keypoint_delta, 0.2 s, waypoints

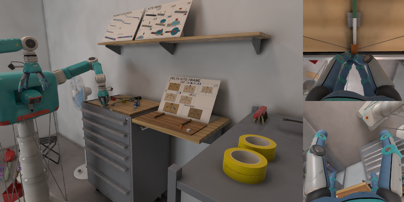R -593 162 960, 0 100 0, 44 0 90, 126, tips 0 -73 123, 72 0 123, 0 72 123, -72 0 123. L -374 389 1480, 8 99 10, 100 -9 5, 0, tips 0 4 122, 5 0 123, 0 -5 123, -6 0 123. Base. Camera 431, 0 24 97, 100 0 0

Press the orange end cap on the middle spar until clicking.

R502500502499499500499500500t500500500m500500500 L501501501501501502501501501t500477483i467500471m500534470r532500472 B500500500
